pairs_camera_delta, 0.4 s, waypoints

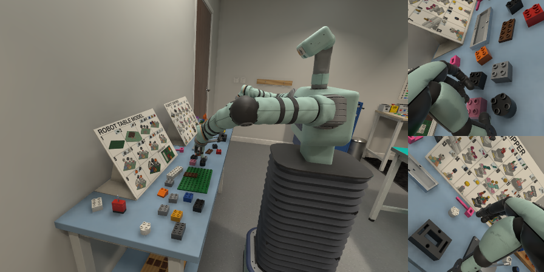R 182 -145 1337, -5 94 34, -98 -12 19, 81, tips 13 -10 103, 18 89 104, 3 90 105. L -23 112 990, 1 93 37, 42 33 -85, 26, tips 13 -13 90, 13 -66 91, 5 -36 63. Base. Camera 483, 5 -94 -33

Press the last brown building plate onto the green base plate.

R: position x=+0 y=+0 z=+0 rotation rx=+0.0 ry=+0.0 rz=+0.1 thumb thumb_x=+0 thumb_y=+0 thumb_z=+0 index index_x=+0 index_y=+0 index_z=+0 middle middle_x=+0 middle_y=+0 middle_z=+0 | L: position x=+29 y=-32 z=+84 rotation rx=+2.6 ry=-22.6 rz=-10.6 grip=-1 thumb thumb_x=+0 thumb_y=+0 thumb_z=+0 index index_x=+0 index_y=+1 index_z=+0 middle middle_x=+0 middle_y=+0 middle_z=+0 | base forward=+0 left=+0 turn_left=+0.0
